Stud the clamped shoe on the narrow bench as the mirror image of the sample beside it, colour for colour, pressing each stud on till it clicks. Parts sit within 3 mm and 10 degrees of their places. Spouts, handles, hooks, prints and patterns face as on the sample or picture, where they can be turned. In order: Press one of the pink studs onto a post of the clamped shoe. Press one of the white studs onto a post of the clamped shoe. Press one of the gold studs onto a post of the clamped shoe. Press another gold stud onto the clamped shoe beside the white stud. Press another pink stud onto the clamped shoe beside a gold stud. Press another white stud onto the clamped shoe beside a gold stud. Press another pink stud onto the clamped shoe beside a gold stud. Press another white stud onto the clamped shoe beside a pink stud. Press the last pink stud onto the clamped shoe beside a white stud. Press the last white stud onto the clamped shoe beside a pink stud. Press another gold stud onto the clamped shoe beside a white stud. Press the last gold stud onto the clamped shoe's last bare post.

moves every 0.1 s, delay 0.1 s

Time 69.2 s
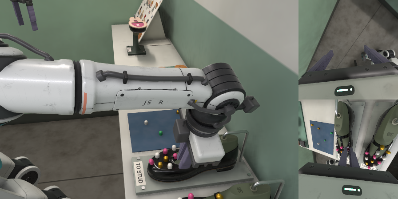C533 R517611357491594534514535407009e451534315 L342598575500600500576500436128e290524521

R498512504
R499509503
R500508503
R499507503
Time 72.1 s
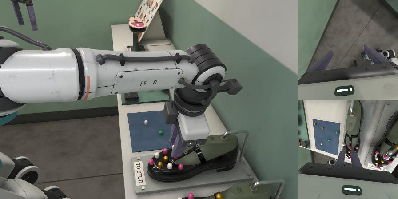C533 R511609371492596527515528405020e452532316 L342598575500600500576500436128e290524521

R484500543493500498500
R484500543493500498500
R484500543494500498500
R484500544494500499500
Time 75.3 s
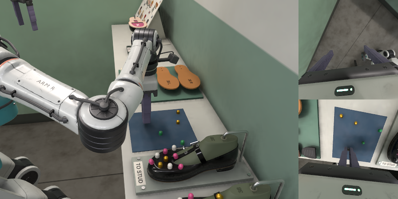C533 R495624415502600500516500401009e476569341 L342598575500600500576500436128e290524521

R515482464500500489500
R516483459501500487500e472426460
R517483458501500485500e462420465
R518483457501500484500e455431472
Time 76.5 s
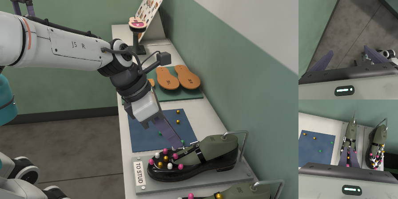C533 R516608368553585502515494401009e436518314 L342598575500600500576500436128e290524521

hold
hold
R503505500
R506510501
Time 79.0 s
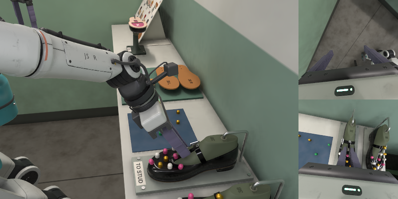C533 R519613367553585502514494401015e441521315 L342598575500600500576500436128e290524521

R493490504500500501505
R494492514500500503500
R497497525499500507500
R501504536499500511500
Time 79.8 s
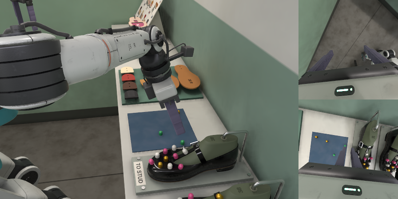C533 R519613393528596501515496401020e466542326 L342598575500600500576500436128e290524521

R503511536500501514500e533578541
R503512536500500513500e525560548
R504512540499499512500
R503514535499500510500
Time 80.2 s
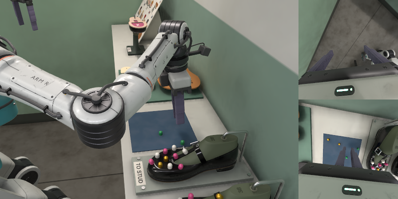C533 R520618410506600500516499401020e478570347 L342598575500600500576500435128e290524521

R502514525499500506500
R501511513500500502500
hold
R500501500500500500500
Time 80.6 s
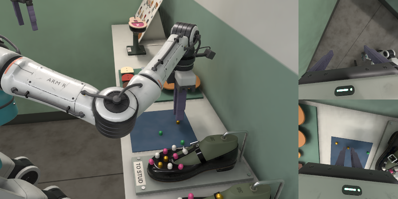C533 R521623417500600500516500401020e480575357 L342598575500600500576500436128e290524521

hold
hold
R500505500
R500511500
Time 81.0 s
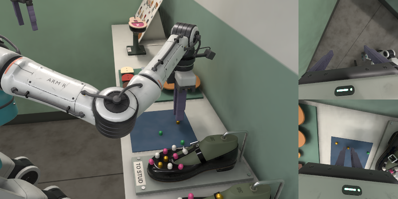C533 R521624417500600500516500401020e480575357 L342598575500600500576500436128e290524521

R500512500
R500510500
hold
hold
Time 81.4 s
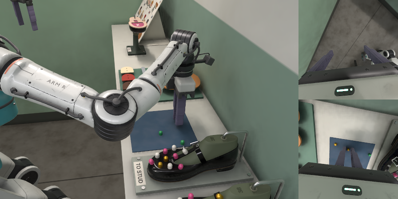C533 R521628417500600500516500401020e480576356 L342598575500600500576500436128e290524521

R500500500500500500479
hold
hold
hold
hold
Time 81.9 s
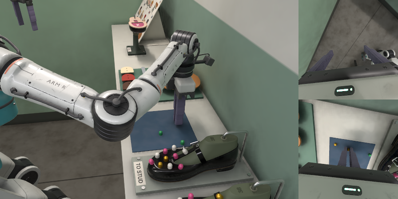C533 R521628417500600500516500401010e480576356 L342598575500600500576500436128e290524521

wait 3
R500492498499500499500
R500484494497500499500
R499481485492500497500
R498482476486500495500e504484498
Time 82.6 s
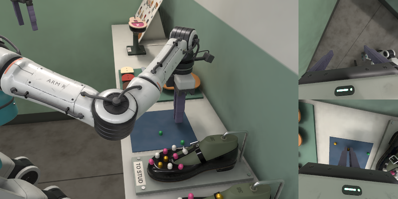C533 R520623415501600496516496401010e480574356 L342598575500600500576500436128e290524521

R498485473483500494500e504482498
R498488474483500495500e504483501
R498491477484500495500e504479500
R498492478484500494500e504475500
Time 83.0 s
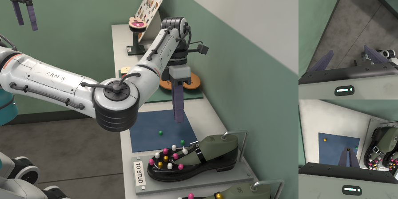C533 R520617403510595472514470406010e482566355 L342598575500600500576500436128e290524521

R497493477484500495500e503474500
R497494477485500495500e503472501
R498494475484500495500e502472502 Le500500500
R498493472483500495500e501474504 Le500500500
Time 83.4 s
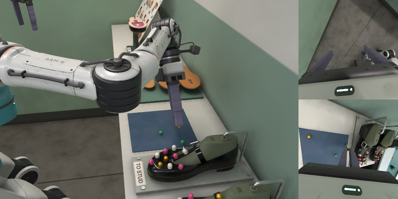C533 R518614393518585450511448416010e483554356 L342598575500600500576500436128e290524521

R499495472485500495500e500478504
R500498474488501496500e499487500
R500500482492500497500e499494499
R500501493496500499500
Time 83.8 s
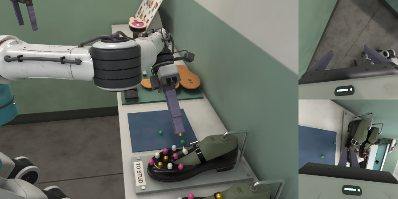C533 R518612382523571434506431428010e483547356 L342599575500600500576500436128e290524521

hold
R500500500
hold
R501503497
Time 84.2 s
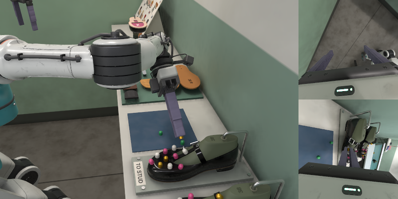C533 R518612381524570432506429430010e483547356 L342598575500600500576500436128e290524521

R502507494
R503509492
R503508492
R502506494
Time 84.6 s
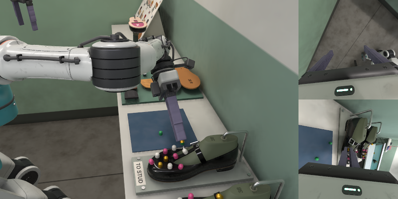C533 R519615378523570432506429430010e482548354 L342598575500600500576500436128e290524521

R502505495
R502505495
R502507494
R503509492
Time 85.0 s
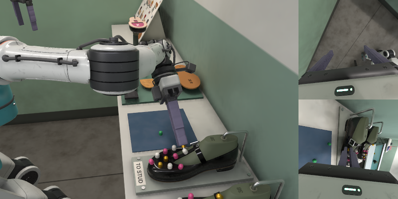C533 R520616377524570432506429430010e482549354 L342599575500600500576500436128e290524521

R504512490
R504513489
R504512489 L503498499
hold
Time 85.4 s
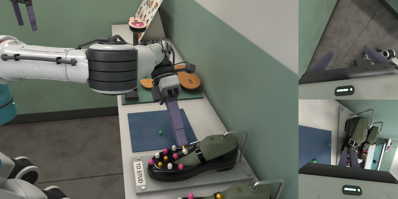C533 R520617377524569432506429430010e482549353 L342599575500600500576500436128e290524521

hold
R504511490500500501510
R502507495500500501506 L501498499
R500502499
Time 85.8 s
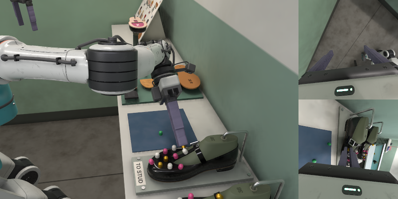C533 R520617377524569432506429430010e482549353 L342599575500600500576500436128e290524521

R500500501 L501499499
R499496503
hold
hold
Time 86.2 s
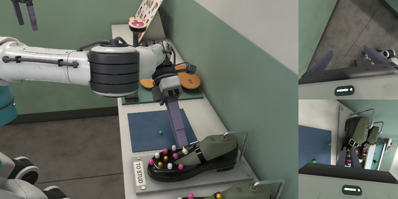C533 R519617377524570432506429430016e482549353 L342598575500600500576500435128e290524521

hold
hold
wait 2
R498495506501500500500
R497491514502500500505
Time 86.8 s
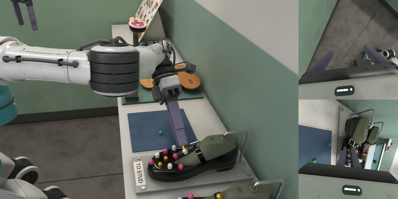C533 R519616378524570433506430429016e482549354 L342598575500600500576500436128e290524521

R498493526506500502500
R500497535511500504500
R501500538514500505500
R502503537516500506500
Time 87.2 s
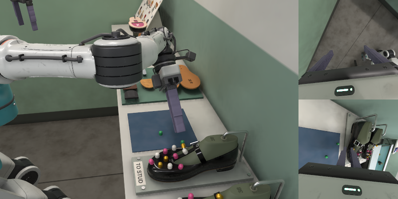C533 R519614392520580444509441420021e483547359 L342598575500600500576500436128e290524521

R502504535516500506500e501495506
R503505533515500505500
R503505532516500505500
R502505532516500506500
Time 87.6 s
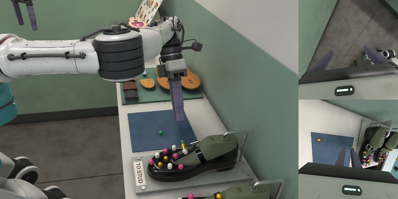C533 R520616407512593465514463408021e484546361 L342598575500600500576500436128e290524521

R503505532516500505500
R503506534516500505500
R503508536515500505500
R503510535514500505500
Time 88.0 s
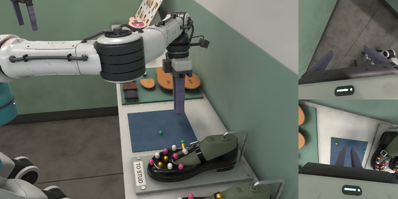C533 R521619422504599488515487402021e485547364 L342598575500600500576500436128e290524521

R502511527511500504500
R501511518508500502500
R501507508
R501502502
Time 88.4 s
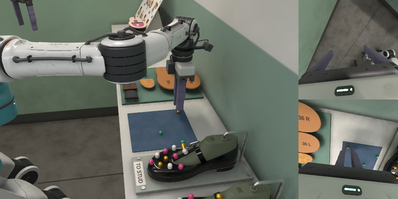C533 R522623431500600500516500401021e485550366 L342598575500600500576500436128e290524521

hold
hold
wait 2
R500505500
R500511500
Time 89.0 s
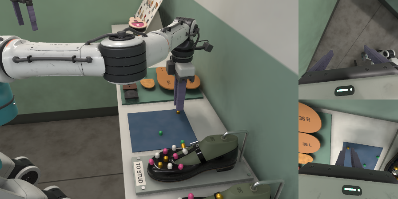C533 R522624431500600500516500401021e485550366 L342598575500600500576500436128e290524521

R500512500
R500510500e500499501
R500506500
hold
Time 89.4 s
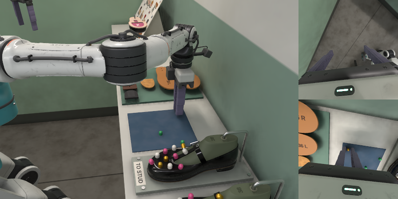C533 R522628431500600500516500401021e485550366 L342598575500600500576500435128e290523521

hold
R500500500500500500479
hold
hold
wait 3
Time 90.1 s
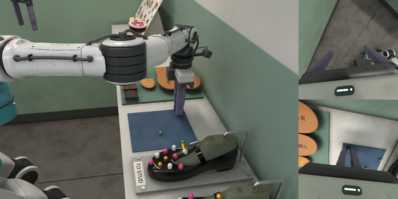C533 R522628431500600500516500401010e485550366 L342598575500600500576500436128e290523521

hold
hold
R500492498
R499484495500500499500
R499481483501500495500
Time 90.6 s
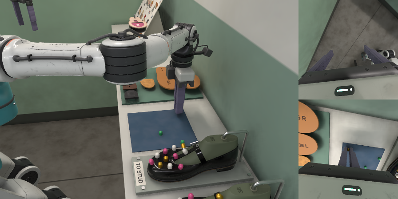C533 R522625430501600500516500401009e485549365 L342598575500600500576500436128e290523521

R499481470501500492500
R499481461502500489500
R499482456502500486500
R498484454501500484500
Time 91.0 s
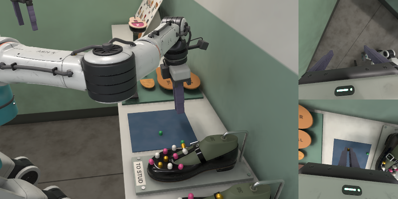C533 R522616413519598503516500401009e478550343 L342598575500600500576500436128e290523521

R498485455501500484500
R499485456501500484500
R498486456501500484500e460519455
R498486455502500484500e454523458
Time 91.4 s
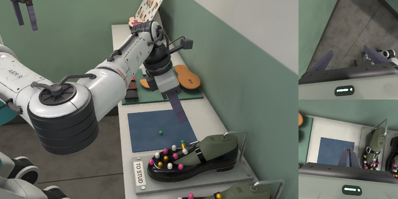C533 R521609393543590505515498401009e462557321 L342599575500600500576500436128e290524521

R499486454502500484500
R500486455501500486500
R501488458501500488500
R503494468501501491500
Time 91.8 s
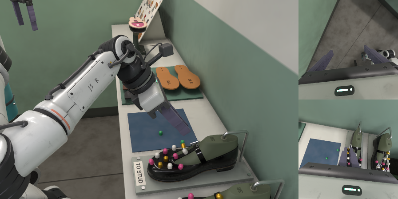C533 R521603374562578508515498401009e439566307 L342598575500600500576500436128e290524521

R504500479500501494500
R504502490
hold
R500500500
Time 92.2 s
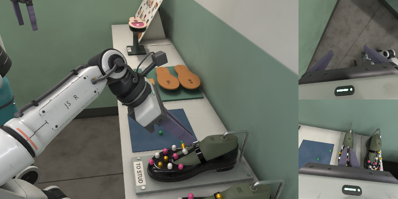C533 R522603368566575507514497401009e433567305 L342598575500600500576500436128e290524521

hold
R501501500
R505505501
R508508501e505502502
R508508501e504504502
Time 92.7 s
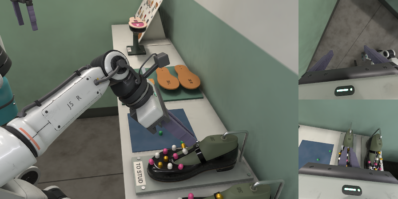C533 R524605368566575507514497401009e434567305 L342598575500600500576500436128e290524521

R506507501e503501501
R505507500
R505506500
R505506501
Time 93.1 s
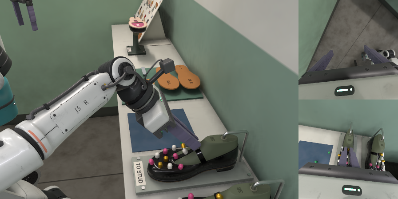C533 R526607368566575507514497401009e435567305 L342598575500600500576500435128e290524521

R507508501
R509511501
R511513501
R510513500
